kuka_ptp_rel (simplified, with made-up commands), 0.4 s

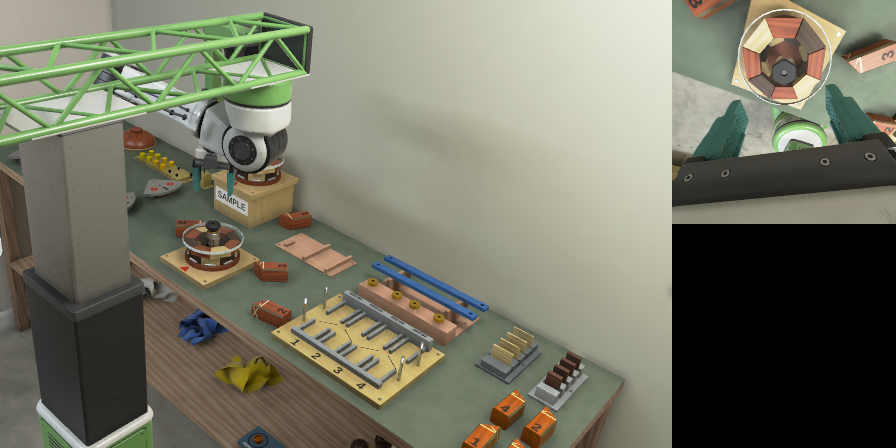R joints -110 102 115 107 -94 -63 154, 533 363 246, 0 0 -100, 54 -84 0, 85. Torso joints 617. Base. Camera -645 -992 1126, 70 54 -48, 65 -76 10

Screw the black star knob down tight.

PTP_REL {A1 -0.09, A2 0.15, A3 -0.19, A4 0.15, A5 -0.14, A6 -0.14, A7 -0.02}
